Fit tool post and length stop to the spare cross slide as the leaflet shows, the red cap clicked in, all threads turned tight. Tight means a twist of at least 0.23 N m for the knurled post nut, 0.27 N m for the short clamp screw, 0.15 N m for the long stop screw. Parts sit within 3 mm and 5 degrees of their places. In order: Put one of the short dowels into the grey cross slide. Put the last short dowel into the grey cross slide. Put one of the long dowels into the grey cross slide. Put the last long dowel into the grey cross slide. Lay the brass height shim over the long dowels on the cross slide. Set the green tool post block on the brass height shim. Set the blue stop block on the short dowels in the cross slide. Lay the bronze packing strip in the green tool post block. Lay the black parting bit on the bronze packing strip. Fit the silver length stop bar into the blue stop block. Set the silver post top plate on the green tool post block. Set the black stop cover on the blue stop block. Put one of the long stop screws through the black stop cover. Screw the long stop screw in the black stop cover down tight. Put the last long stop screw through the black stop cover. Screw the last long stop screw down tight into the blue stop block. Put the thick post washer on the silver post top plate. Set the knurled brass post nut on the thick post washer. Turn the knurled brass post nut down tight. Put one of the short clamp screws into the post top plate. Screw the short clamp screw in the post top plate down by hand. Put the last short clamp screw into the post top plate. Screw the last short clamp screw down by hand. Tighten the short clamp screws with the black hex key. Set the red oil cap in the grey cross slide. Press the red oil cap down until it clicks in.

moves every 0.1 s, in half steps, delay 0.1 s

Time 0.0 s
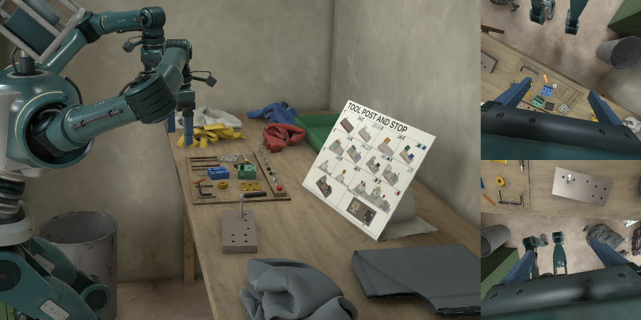C519 R463617638500600501545500411110e457573563 L438605715499600500456500590110e380563761

hold
B501500497
B502498488
B504496475
B507495463
B509494452
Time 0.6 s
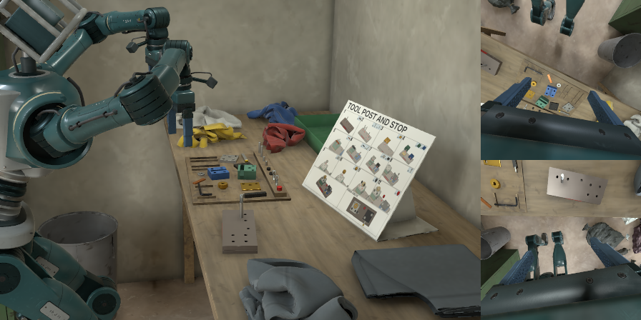C519 R464617632500600500541500409110e455573559 L443605711499600500460500592110e385563760

B511492442
B512490435
B513489429
B513489426
B513489423
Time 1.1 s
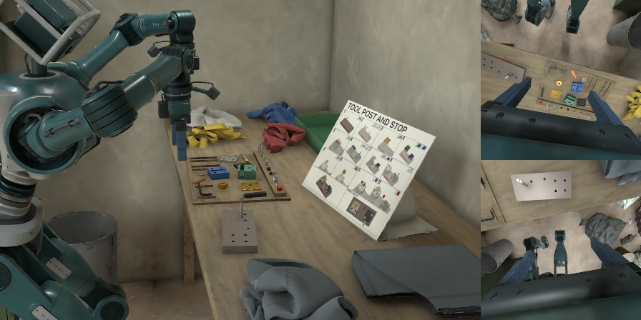C519 R465617606500600501518501402110e440573538 L463606687499600500483500598110e416563750

B513489422
B513489426
B513489430
B512491436
B510492443
